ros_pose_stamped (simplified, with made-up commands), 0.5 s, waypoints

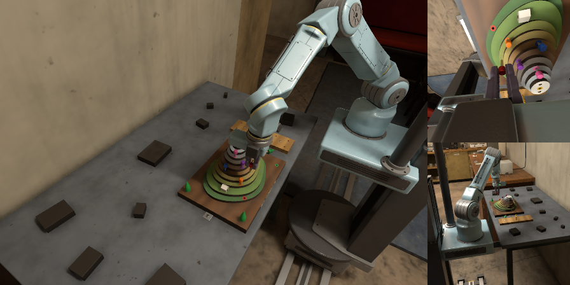R 321 533 939, 0 -1 -100, 100 4 0, 11. Base. Camera 168 1048 1445, 37 -67 -64, -85 -52 5
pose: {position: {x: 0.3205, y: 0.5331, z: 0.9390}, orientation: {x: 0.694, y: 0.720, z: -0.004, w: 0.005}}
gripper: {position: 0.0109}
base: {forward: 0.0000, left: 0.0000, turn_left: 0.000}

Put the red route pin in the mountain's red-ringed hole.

pose: {position: {x: 0.3080, y: 0.5734, z: 0.8760}, orientation: {x: 0.708, y: 0.707, z: 0.001, w: 0.002}}
gripper: {position: 0.0000}
